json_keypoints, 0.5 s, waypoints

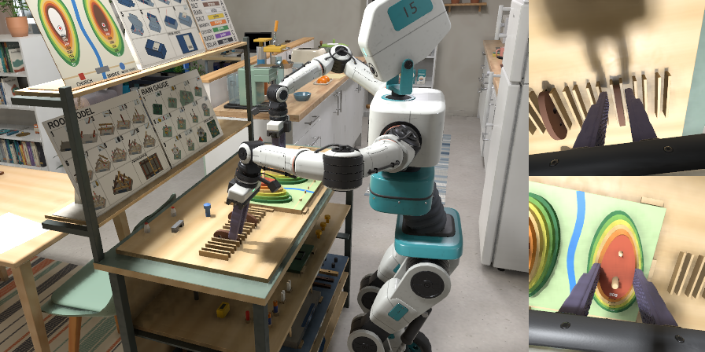R 484 -94 959, 0 1 -100, -3 -100 -1, 51. L 479 378 916, 26 -1 -97, 7 100 0, 26. Base. Camera 8 1482 1574, 30 -88 -38, -95 -31 -4
{"right": {"points": [484.4, -94.7, 1079.2, 485.4, -58.5, 959.4, 483.4, -129.6, 959.0]}, "left": {"points": [448.6, 379.7, 1032.4, 480.9, 401.4, 916.6, 477.9, 355.1, 916.3]}, "base": [0.0, 0.0, 0.000]}

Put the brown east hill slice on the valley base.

{"right": {"points": [484.9, -94.0, 1076.4, 487.0, -51.1, 956.5, 483.4, -136.2, 956.3]}, "left": {"points": [449.5, 379.5, 1032.4, 480.7, 388.1, 916.5, 479.4, 368.2, 916.4]}, "base": [0.1, 0.0, 0.000]}
